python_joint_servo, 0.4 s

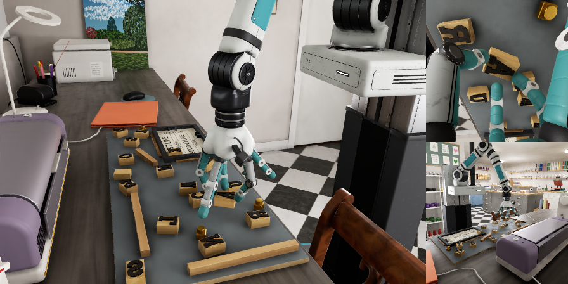R joints -31 42 113 0 25 86, 466 249 74, 0 0 -100, 58 -82 0, 42, tips 0 -29 146, 109 -35 133, 17 25 147, -16 22 146, -109 -35 133. Torso joints 762. Base. Camera 622 858 436, -18 -91 -37, -98 19 1
arm.servo_j([-0.547, 0.731, 1.968, 0.000, 0.435, 1.505])
arm.gripper.move(0.042)
arm.move_thumb(0.000, -0.029, 0.146)
arm.move_index(0.109, -0.035, 0.133)
arm.move_middle(0.017, 0.025, 0.147)
arm.move_ring(-0.016, 0.022, 0.146)
arm.move_little(-0.109, -0.035, 0.133)
torso.move(0.762)
base.move(0.000, 0.000, 0.000)

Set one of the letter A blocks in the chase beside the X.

arm.servo_j([-0.377, 0.664, 2.042, 0.005, 0.430, 1.223])
arm.gripper.move(0.038)
arm.move_thumb(0.000, -0.028, 0.146)
arm.move_index(0.110, -0.036, 0.132)
arm.move_middle(0.016, 0.022, 0.146)
arm.move_ring(-0.016, 0.023, 0.146)
